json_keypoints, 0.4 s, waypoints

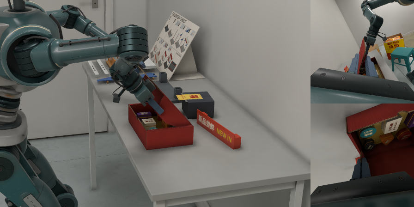R 471 -119 924, 65 0 -76, 4 100 4, 2. L 459 111 1011, 1 -100 0, -79 0 -62, 19. Base. Camera -7 -1733 1594, 26 90 -36, 96 -27 1
{"right": {"points": [392.3, -119.6, 1015.2, 470.2, -130.2, 923.8, 471.1, -108.2, 924.7]}, "left": {"points": [458.1, 231.2, 1011.0, 443.3, 111.1, 998.5, 474.4, 111.2, 1022.8]}, "base": [0.0, 0.0, 0.000]}

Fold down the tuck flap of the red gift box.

{"right": {"points": [393.4, -118.7, 1014.3, 471.2, -129.2, 922.9, 472.2, -109.3, 923.6]}, "left": {"points": [458.8, 231.7, 1010.7, 451.6, 111.7, 1004.2, 467.4, 111.7, 1016.6]}}
